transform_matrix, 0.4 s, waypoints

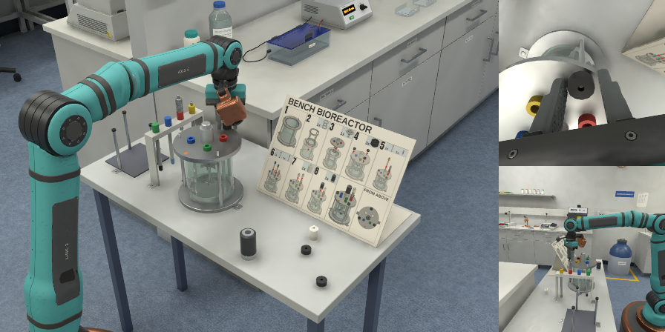R 692 253 203, 0 0 -100, 84 -55 0, 35. Camera -20 -1125 1072, 41 73 -55, 86 -51 -3
matrix: 0.546 0.838 -0.001 0.692 0.838 -0.546 0.002 0.253 0.001 -0.001 -1.000 0.203; gripper: 0.035

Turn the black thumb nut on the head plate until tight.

matrix: -0.472 0.882 -0.002 0.691 0.881 0.472 0.006 0.253 0.006 0.001 -1.000 0.203
